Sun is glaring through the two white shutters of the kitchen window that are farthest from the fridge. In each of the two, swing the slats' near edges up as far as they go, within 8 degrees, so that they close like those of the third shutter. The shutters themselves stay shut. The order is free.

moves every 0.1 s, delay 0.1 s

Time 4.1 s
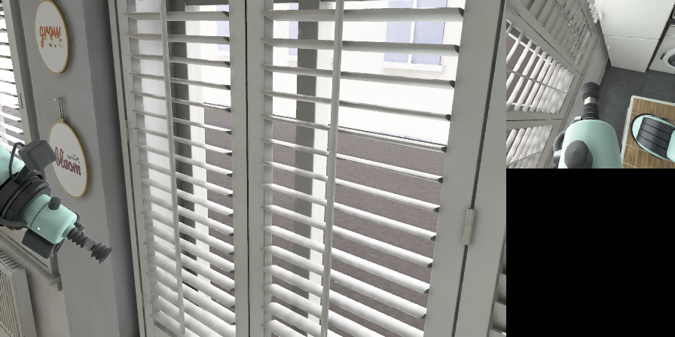C518 R457567368583554487476512404040e369577300

hold
R502500506500498498500
R506500517499496496500
R511501529498493494500
R515501539498491491500
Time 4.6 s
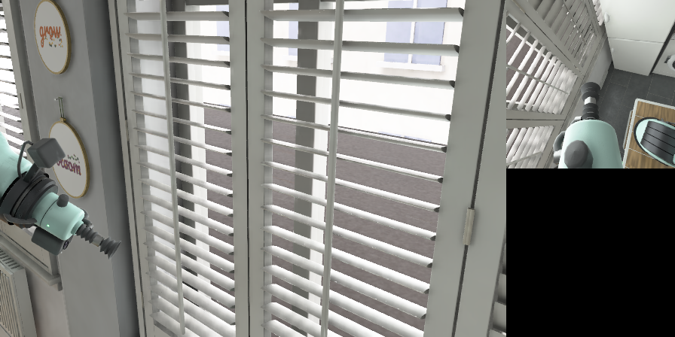C518 R459567373586551490481512402040e370575301

R517501544498489490500
R517501546497489490500
R518501546497489489500
R518501546498488489500
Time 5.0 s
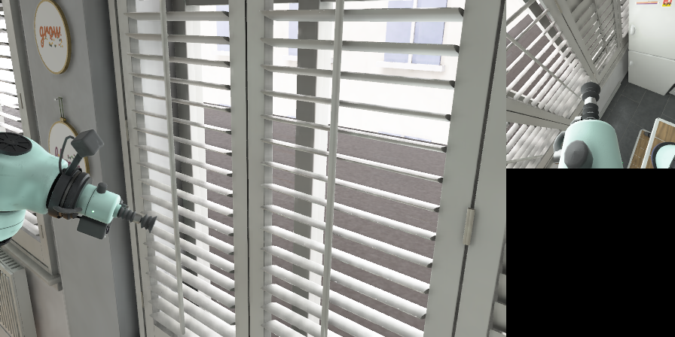C518 R466568393593537502498509400040e376569309

R518502545498488490500e509488525
R518501545498489490500
R518501545498489489500
R519501544498488489500
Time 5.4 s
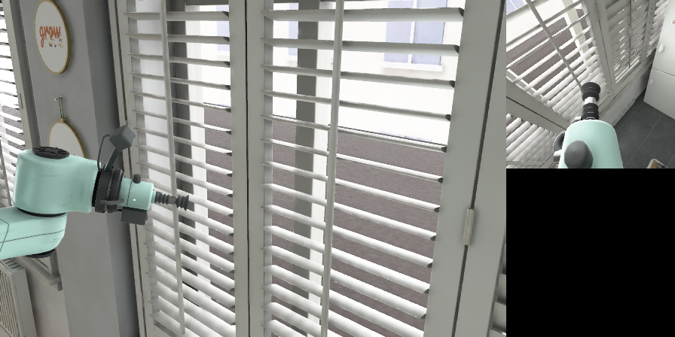C518 R475569414596523517516504401040e381563320

R519501544497488489500
R520501544497489489500
R520500544498489489500
R520500544498488489500
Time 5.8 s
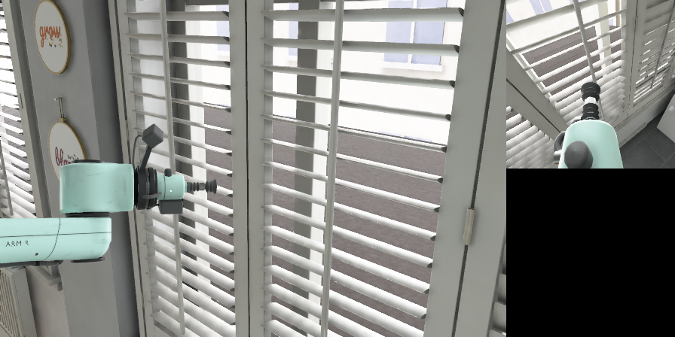C518 R483570434594508532532496405040e390557332

R521500544498488489500
R522500544498488489500
R523499543498489489500
R524499542498489489500
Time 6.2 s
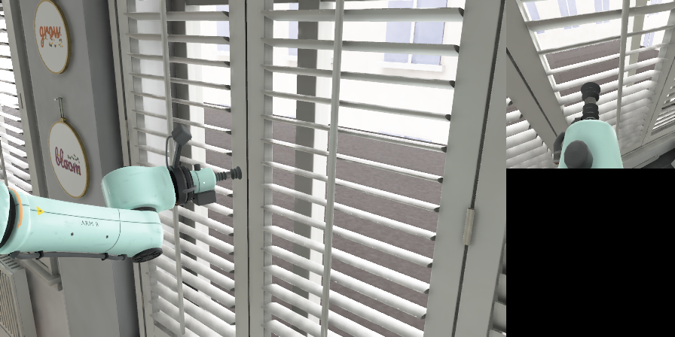C518 R493571454588495548547486413040e409552344

R521499535498490491500
R517499526498492493500
R511498515499495495500
hold
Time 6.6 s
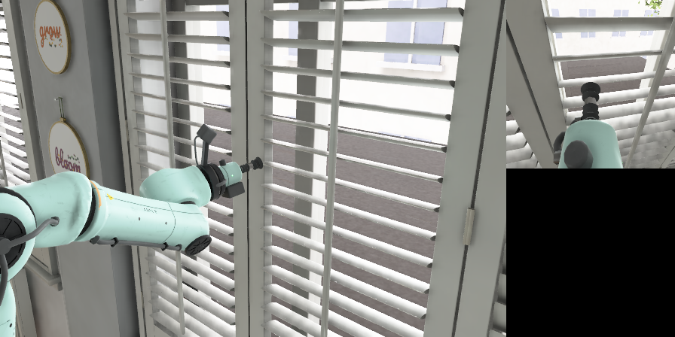C518 R501571469580487559555477420040e428552353

hold
hold
hold
hold
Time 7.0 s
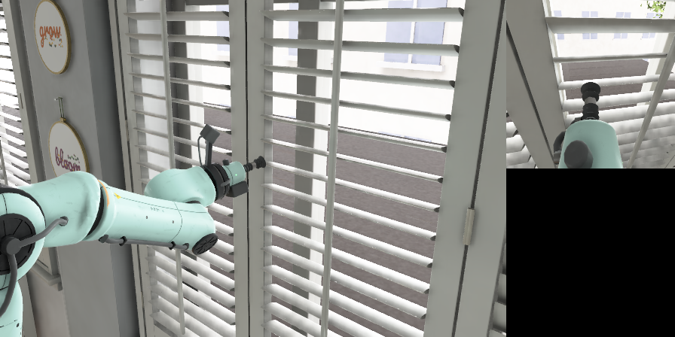C518 R502571469579486560556477420040e430553354

R499498499
R498497498
hold
hold
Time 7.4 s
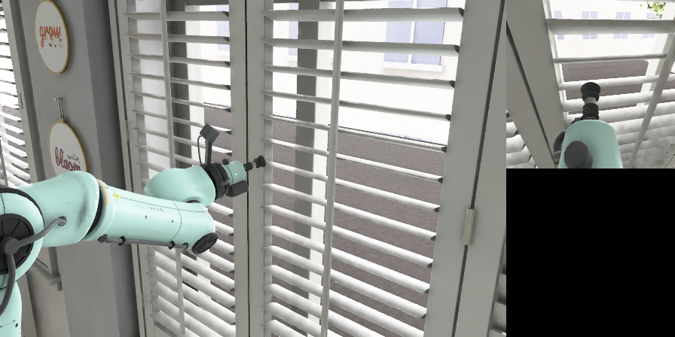C518 R502570469579486560556477420040e429553354

hold
R505499507
R512499515
R518498520
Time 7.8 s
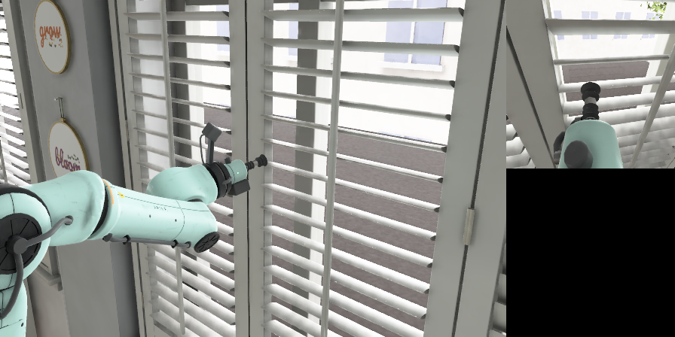C518 R504570471579486560556477420040e431553355

R519495521
R514491516
R507487508
R504486505
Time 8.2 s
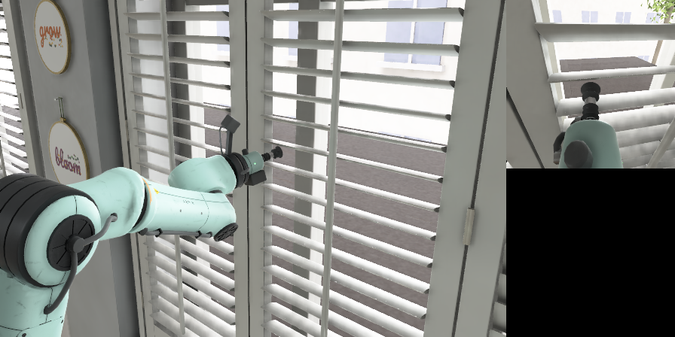C518 R511568479579487560556477420040e441555361

R503484505
R504485505
R505487505
R505491505
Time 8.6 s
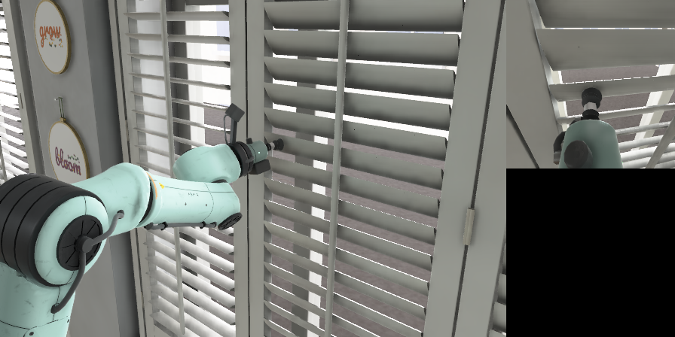C518 R513563482579486560556477420040e443556363

R503494503
R497497497
R491497492
R479500490500499500500
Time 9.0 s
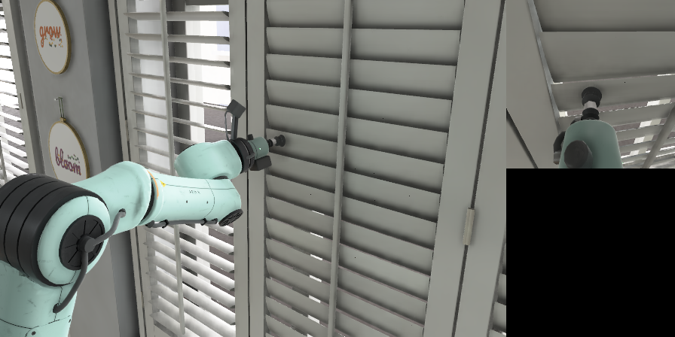C518 R513562482579486560556477420040e443556363

R467504491500497500500
R458507500500496500500
R454509511500495500500
R454509522500495500500
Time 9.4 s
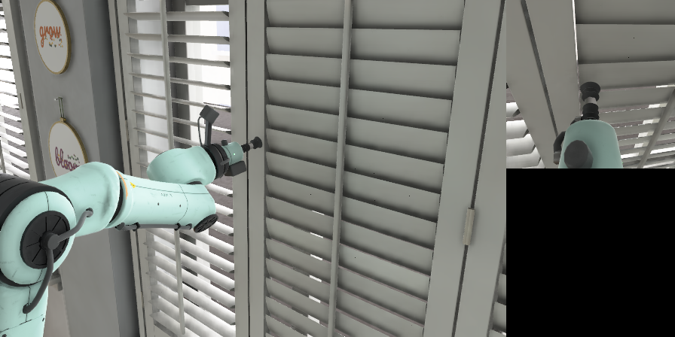C518 R498564481576486563560477423040e436554359

R457509529500495500500
R461509534500494500500
R465507537500494500500e520510527
R473505537500496500500
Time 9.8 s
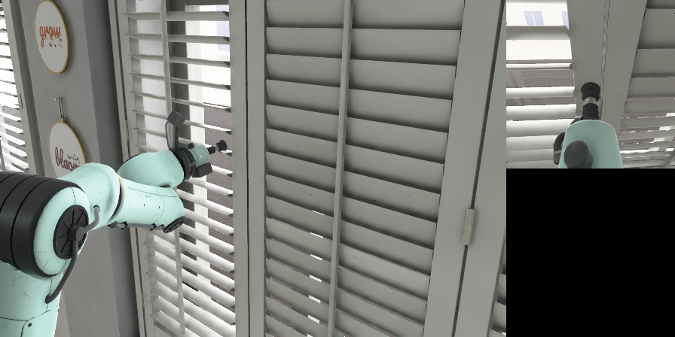C518 R480569495570486570566477429040e438555365

R482503535500497500500
R493499530
R503496523
R506491514
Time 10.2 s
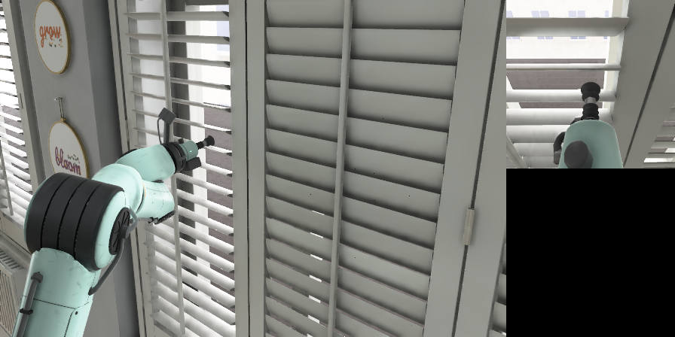C518 R474570509568486572568477431040e446561379

R505487508
R505486504
R505485504
R505486505
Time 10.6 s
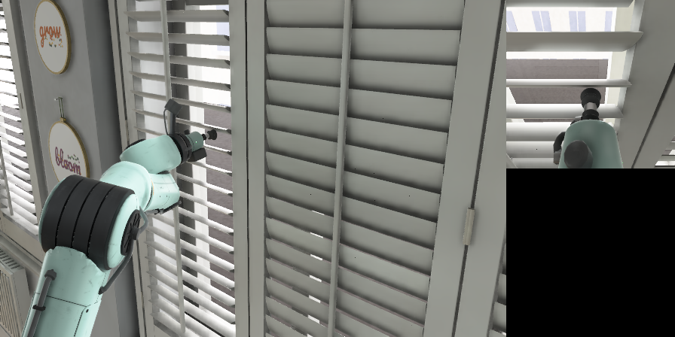C518 R476566513568486572569477431040e448563383

R506488505
R506492505
R504494503
R498497497
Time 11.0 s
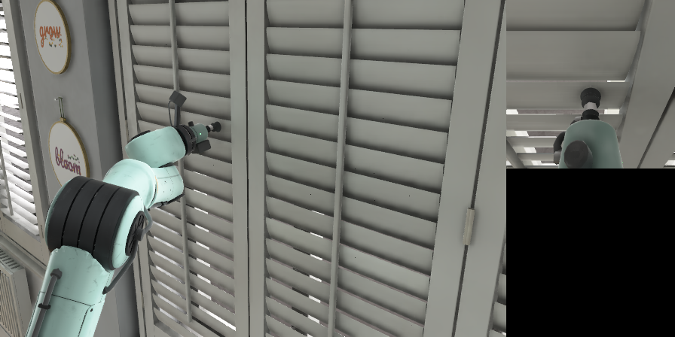C518 R478562516568486572569477431040e448564385

R492498489
R482499479
R473501471
R468502466
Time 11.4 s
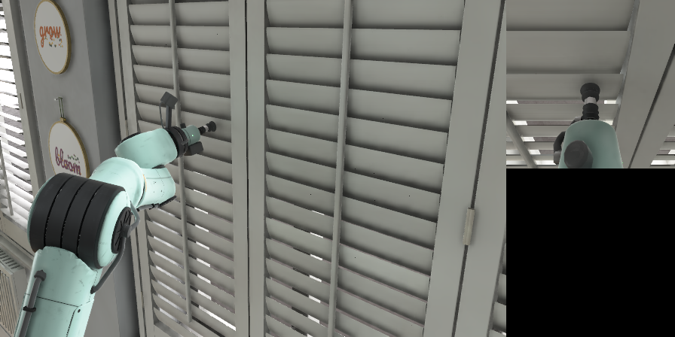C518 R473562510568486572569477431040e445562381

R468503465
R474503472
R482502480
R491500489
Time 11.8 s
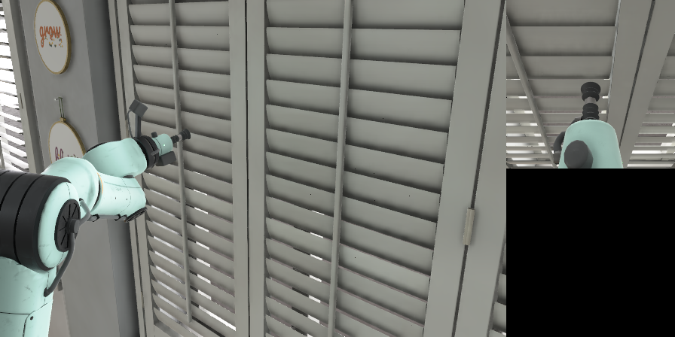C518 R461564497568486572569477431040e435555368

R497499496
hold
hold
hold
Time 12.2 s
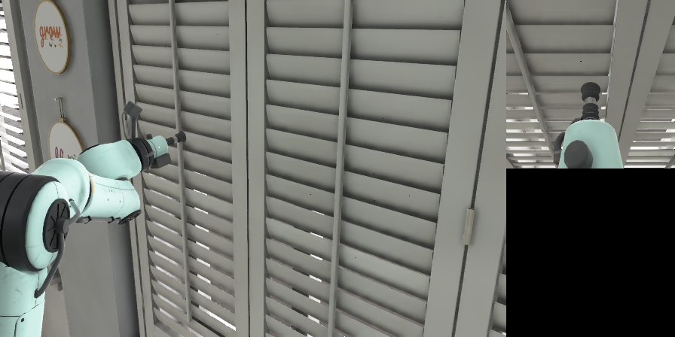C518 R460564495568486572569477431040e432555366

hold
hold
hold
hold
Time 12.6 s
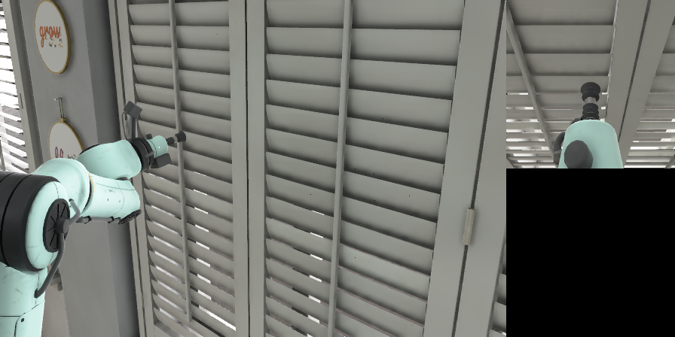C518 R460564495568486572569477431040e432555366

hold
hold
hold
hold
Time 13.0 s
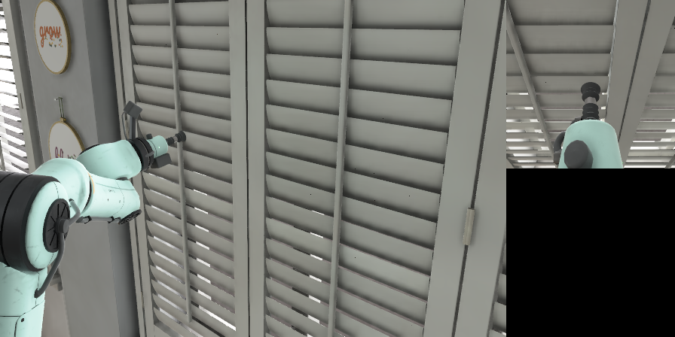C518 R460564495568486572569477431040e432555366

hold
hold
hold
hold
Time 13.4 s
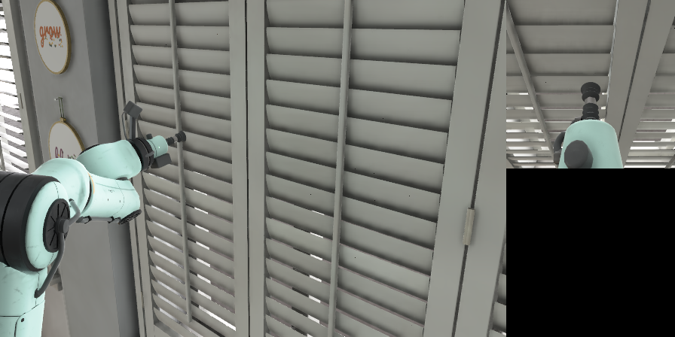C518 R460564495568486572569477431040e432555366

done
